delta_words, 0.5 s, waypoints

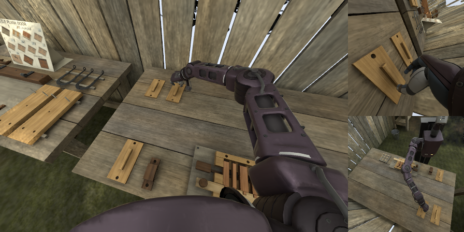R 20 469 563, 13 91 40, -95 0 31, 20, tips 13 16 104, 13 62 105, 5 36 62, -9 34 56, -18 33 50. Base. Camera 535, 0 82 58, 100 0 0

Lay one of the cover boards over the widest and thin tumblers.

R left 6 down 36 away 1 ccw 1 close 5t501505500i500495499m500500499r500500499l500499500 B500500500
